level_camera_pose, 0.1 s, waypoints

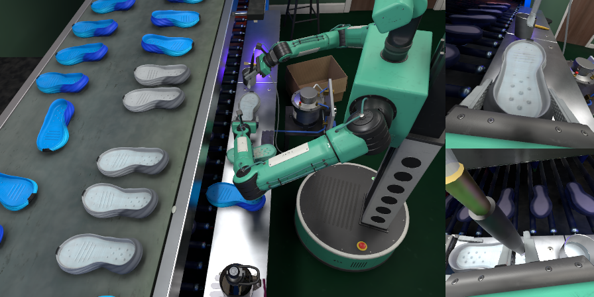R 8 1063 1276, -80 61 1, 0 -2 100, 15. L -12 1199 1118, 11 41 91, 99 1 -12, 97. Base. Camera 1920, -8 78 62, 99 11 0
R502766569420561501500498600015 L497800530511541591599501488097 B500500500

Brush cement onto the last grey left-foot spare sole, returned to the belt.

R503771567421561501500498600000 L497800530511540591599501487091
